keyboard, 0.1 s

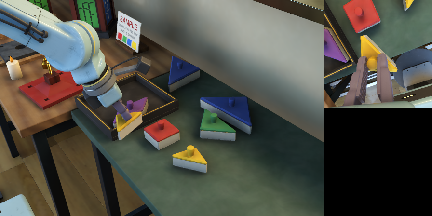R -114 478 686, 37 92 15, 35 1 -94, 14. Camera 600, -4 56 82, 100 8 0

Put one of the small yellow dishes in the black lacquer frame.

> d1 r1 w15 q4 x14
